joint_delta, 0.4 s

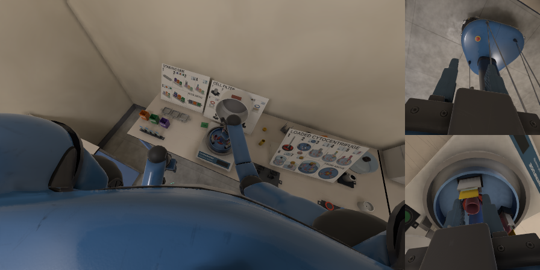R joints -20 15 83 -1 -98 150, 503 -65 155, 0 -1 -100, -76 65 -1, 30. L joints 3 -31 139 0 -108 1, 236 223 221, 0 0 -100, 6 -100 0, 44. Torso joints 828. Base. Camera 93 13 954, 46 10 -88, 20 -98 0

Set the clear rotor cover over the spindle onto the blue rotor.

R502493555500453487500 L500499500500500500500 B500500500
